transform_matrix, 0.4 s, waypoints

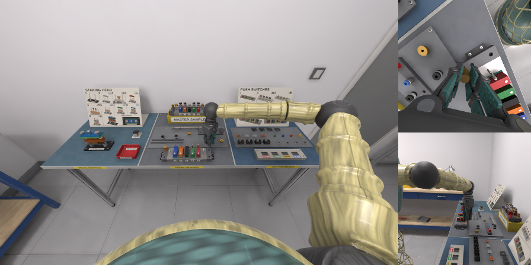R 698 -176 74, 1 0 -100, -54 84 -1, 16. Head -10 42. Camera 132 -15 678, 73 -12 -67, -17 -99 0
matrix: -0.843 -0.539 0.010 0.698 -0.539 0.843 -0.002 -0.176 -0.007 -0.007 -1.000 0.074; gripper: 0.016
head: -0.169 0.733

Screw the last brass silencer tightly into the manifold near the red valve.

matrix: -0.689 -0.725 0.008 0.677 -0.725 0.689 -0.005 -0.173 -0.002 -0.009 -1.000 0.067; gripper: 0.009
